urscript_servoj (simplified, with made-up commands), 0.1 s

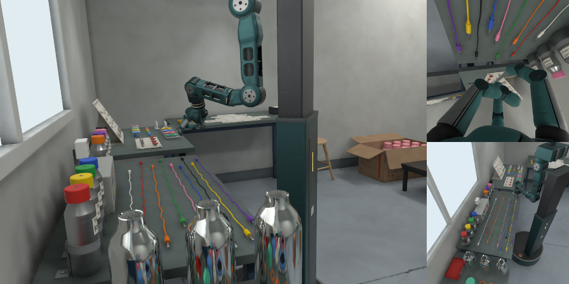R joints -3 -9 116 -25 -104 -20, 420 -54 181, 65 -14 -75, 71 46 53, 38, tips 0 29 107, 23 13 153, -23 13 153. Torso joints 837. Base. Camera -422 1306 447, 45 -87 -20, -89 -45 -5
servoj([-0.0465, -0.1616, 2.0275, -0.4308, -1.8202, -0.3574])
rq_move(190)
set_thumb([0.000, 0.029, 0.107])
set_index([0.023, 0.013, 0.153])
set_middle([-0.023, 0.013, 0.153])
set_torso([0.837])
set_base([0.000, 0.000, 0.0000])

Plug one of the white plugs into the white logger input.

servoj([-0.0491, -0.1584, 2.0222, -0.4306, -1.8199, -0.3544])
set_thumb([0.000, 0.029, 0.106])
set_base([0.009, 0.000, 0.1056])
